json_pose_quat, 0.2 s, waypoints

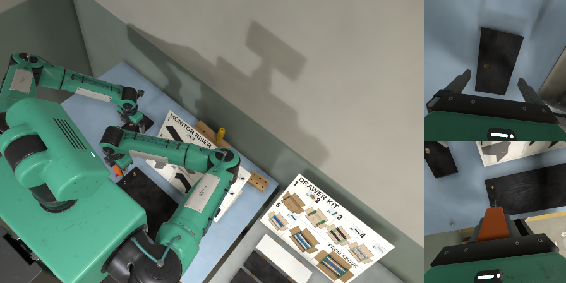R 302 159 200, 0 0 -100, -3 -100 0, 42. L 516 331 56, 0 -1 -100, 5 -100 1, 110. Base. Camera 14 -324 1378, 45 22 -86, 63 -77 14
{"right": {"position": [0.302, 0.159, 0.200], "rotation": [0.001, -1.000, 0.015, -0.002], "gripper": 0.042}, "left": {"position": [0.516, 0.331, 0.056], "rotation": [0.004, 1.000, 0.026, 0.000], "gripper": 0.110}, "base": [0.000, 0.000, 0.000]}

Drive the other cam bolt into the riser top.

{"right": {"position": [0.302, 0.158, 0.192], "rotation": [-0.001, -1.000, 0.019, 0.000], "gripper": 0.032}}
